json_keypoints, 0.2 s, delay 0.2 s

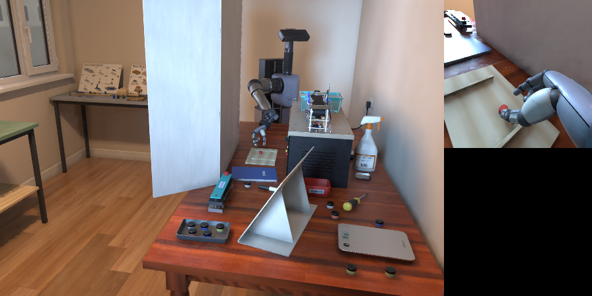R 598 -556 56, 60 -13 -79, -21 -98 0, 19, tips 13 18 105, 13 62 106, 6 36 62, -8 33 56. Base. Camera 2234 -1606 676, -85 43 -32, 45 90 1
{"arm": {"points": [526.0, -539.6, 151.1, 601.8, -536.6, 56.1, 593.5, -574.6, 56.2], "thumb": [12.6, 17.6, 104.7], "index": [12.6, 61.9, 105.6], "middle": [5.6, 36.3, 62.5], "ring": [-8.4, 33.4, 55.8]}, "base": [0.0, 0.0, 0.000]}

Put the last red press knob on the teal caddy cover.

{"arm": {"points": [531.3, -540.7, 133.9, 608.0, -537.4, 39.6, 599.6, -575.9, 39.6], "thumb": [12.7, 17.7, 104.7], "index": [12.2, 61.8, 105.5], "middle": [5.5, 36.3, 62.6], "ring": [-8.4, 33.4, 55.9]}}
